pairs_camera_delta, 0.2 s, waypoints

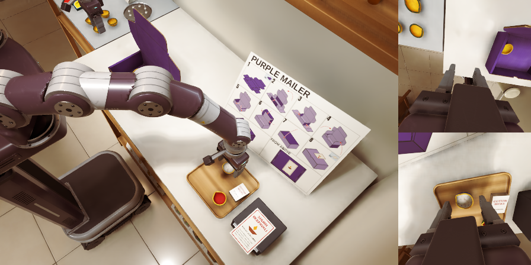R 104 111 939, 0 49 87, 62 68 -38, 68. L -399 -422 1093, 1 50 87, 62 68 -39, 44. Base. Camera 917, -1 -49 -87

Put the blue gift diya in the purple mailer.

R: position x=+1 y=+9 z=+15 rotation rx=-0.4 ry=+0.0 rz=+0.0 | L: position x=+0 y=+0 z=+0 | base forward=+0 left=+0 turn_left=+0.0
